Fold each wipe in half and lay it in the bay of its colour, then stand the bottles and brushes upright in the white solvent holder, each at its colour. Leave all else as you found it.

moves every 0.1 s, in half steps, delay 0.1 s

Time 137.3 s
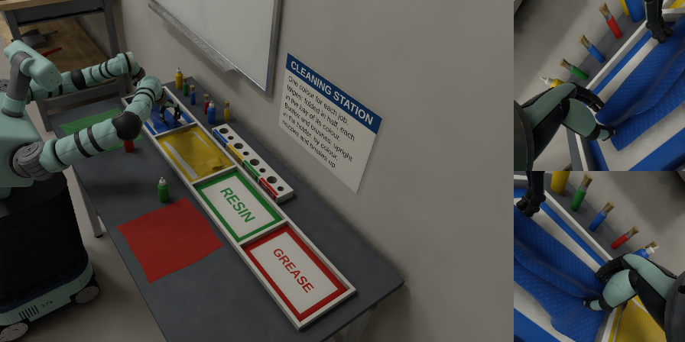C543 R425759596488599498581511558039t512513605i518565606m503565605e408703508 L399758629491599493419489443040t513487605i517435606m503435605e321746638

R498476498 L496478499
R500466498502500498500 L498468500502500498500
R502462500 L500464500
R506468501503502495500 L502468502503500493500
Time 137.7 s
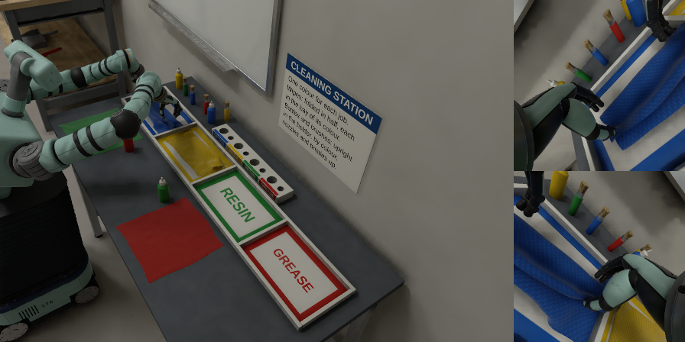C543 R425754596489599498581510558039t512513605i518565606m503565605e407702507 L399754629492599494419490443040t513487605i517435606m503435605e321743638

R508476500506502491500 L507478505506500491500
R512484500508500488500 L509484504508500488500
R512490500508500488500 L509488504508500488500
R508494500506500491500 L507492503506500491500
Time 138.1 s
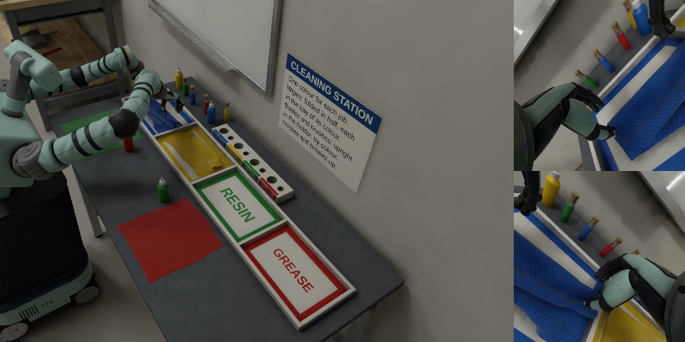C543 R428750596495600503582502558039t512513605i518565606m503565605e407700506 L402750630499600499418498443040t513487605i517435606m503435605e321742638

R506496499505500493500 L502496502505500493500
hold
hold
hold
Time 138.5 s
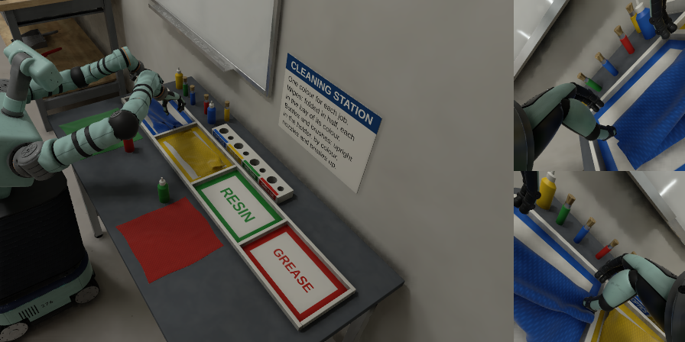C543 R429750596499600506582497558039t512513605i518565606m503565605e407700505 L403749631503600501418503443040t513487605i517435606m503435605e321743638

R500498500t500502500i500498500m500498500 L498498498500498502500t500498500i500502500m500502500
R500500502498498502500t501511498i500492499m500496499 L498500500498498502500t501489498i500507499m500504499
R502502502497496505500t500503500i500497500m500498500 L500502500496498503500t500497500i500503500m500502500
R502504502495494505500t501507499i500495499m500497500 L500504498495496505500t500493499i500505499m500502500
R502506502495494505500t502518495i500487497m500493498 L498506498495496507500t501481495i500513497m501507498
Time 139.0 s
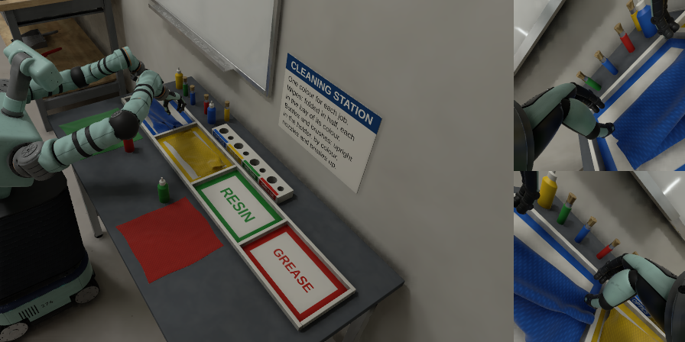C543 R430750597498600504581499559029t513519604i518560605m503563605e407701505 L403750631501600500419501441030t513481604i517439605m503437605e322743638

R504508501495494505500t500502500i500498500m500499500 L498510498497496507500t500498500i500502500m500501500
R504514501495494505500t499493502i500505501m500500501 L500514498497494505500t499507501i500496501m500500501
R502518502495494503500t499489502m500502501 L500518500495494505500
R502520502496496503500 L498520500
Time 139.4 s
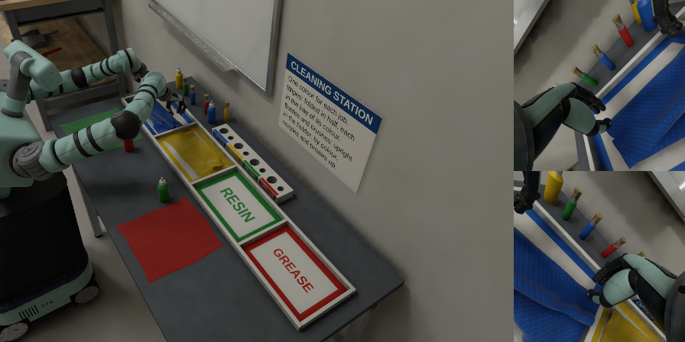C543 R431753597493600500578505563022t513524604i518557605m503560605e408703507 L403753631496600497421495438022t513476603i517443605m503440605e323742637

R500520500t500498500i500501500 L498520498
R498520498 L498520498e501524494
R498518498 L495518497
R498514498 L495516497
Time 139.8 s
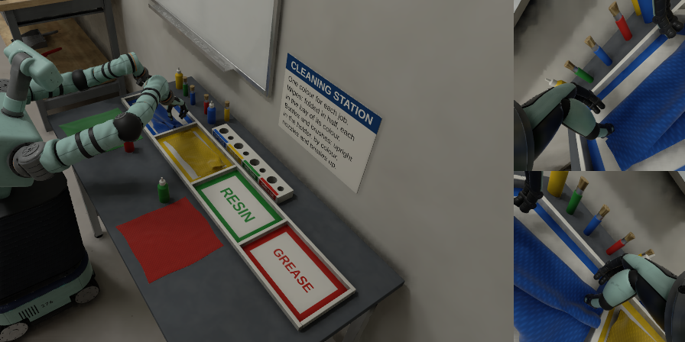C543 R432759597492600498577508564030t513518604i518561605m503560605e409705508 L403759631495600495422493437030t512482604i517440605m503439606e323746636

R496512499 L498512498
R498512498 L498510500
R498510498 L498508498
R498506498 L498506498
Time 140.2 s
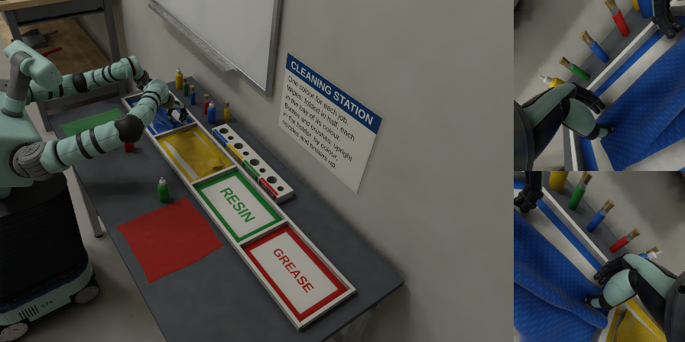C543 R431762597492600498577507564030t513518605i518560605m503560605e409707508 L403762631495600495422493438030t512482604i517440605m503439606e322748636

R498502498 L498504498
hold
R498498500
hold
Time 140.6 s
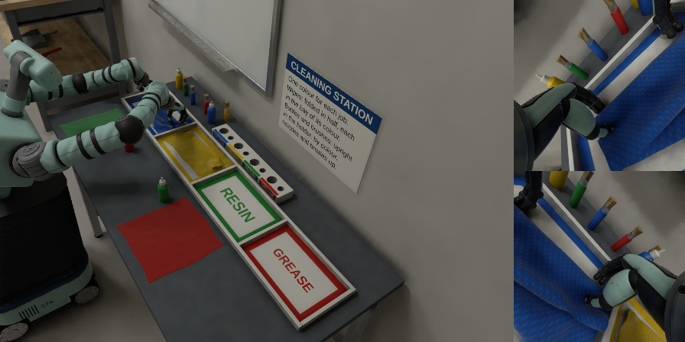C543 R431764597492600498577507564030t513518605i518560605m503560605e409707508 L403764631495600495422493438030t512482604i517440605m503440605e322749636

Li501499500
R498498498
Rt500503500i500497500m500498500 Lt501498500i500502500m500503500
R498498498500500498500t500506500i500495500m500496500 Lt501496500i500504500m500505500
Ri500495500m500496500 L496498499502500500500i500505500m500505500
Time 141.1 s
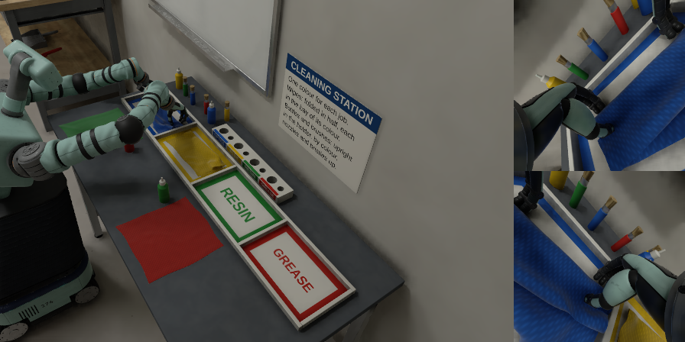C543 R431764597492600498577507564027t513519605i518559605m503559605e409708509 L403764631495600495422493438028t512481604i518440605m503441605e322749636

R498498498502500498500t500505500i500495500m500496500 L496498499502500498500t500496500i500505500m500505500
R498498498504500497500t500504500i500495500m500496500 L498498498502500498500i500505500m500505500
R498498498t500504500i500495500m500496500 L498498498502500498500t500497500i500505500m500505500
R498500498502500498500t500505500i500494500m500496500 L498500498502500498500t500496500i500505500m500505500
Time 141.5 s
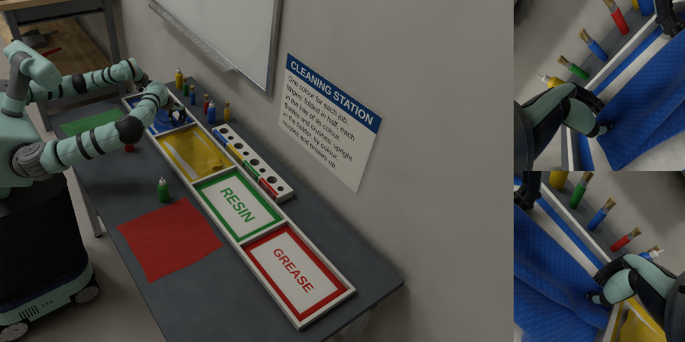C543 R431764597494600500577505564016t513525605i518553606m503554605e410707508 L403764631496600497422495438018t513478604i518446605m503447605e321750637

Rt500505500i500494500m500496500 L498500498502500498500i500505500m500505500
R498500498502500498500t500506500m500495501 L498500498502500498500t500496500i500505500
R500500500502500498500t500502499i500498499m500499500 L498500500504500497500t500496500
R500502500502500498500t502517494i499489496m500495498 Lt500495500
